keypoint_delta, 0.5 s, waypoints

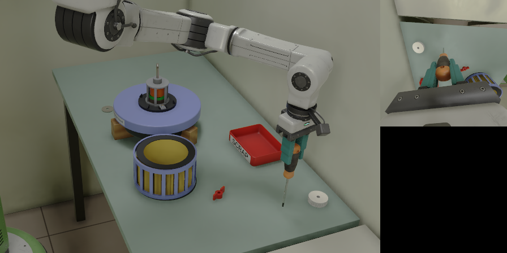R 280 805 1135, -2 100 2, -81 0 -59, 30. Base. Camera 998, 2 54 84, 100 -3 0

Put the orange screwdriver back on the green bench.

R503523491495499494510499505 B500500500
